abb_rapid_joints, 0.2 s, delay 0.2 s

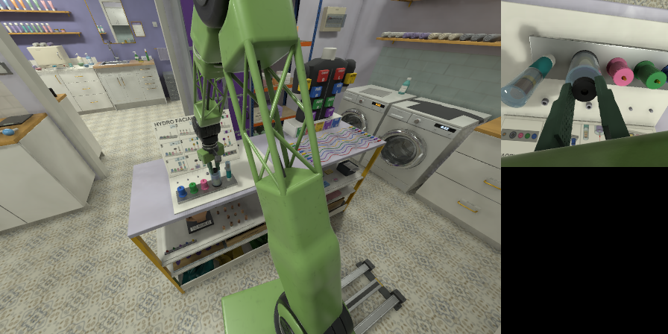R joints -16 24 122 0 34 166, 654 174 958, 0 0 -100, -51 86 0, 27. Torso joints 564. Base. Head -16 40. Camera 22 172 1495, 74 -21 -64, -27 -96 0
MoveAbsJ [-16.4,24.0,122.1,-0.4,33.9,165.8], vmax, fine, tool0;
g_MoveTo 27.3;
Set_torso [563.8];
Set_base [0.0,0.0,0.0];
Set_head [-15.6,39.9];

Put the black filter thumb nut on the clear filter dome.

MoveAbsJ [-16.5,23.9,122.2,-0.4,33.6,166.1], vmax, fine, tool0;
g_MoveTo 42.6;
Set_base [0.1,-0.1,0.0];
Set_head [-15.7,39.9];
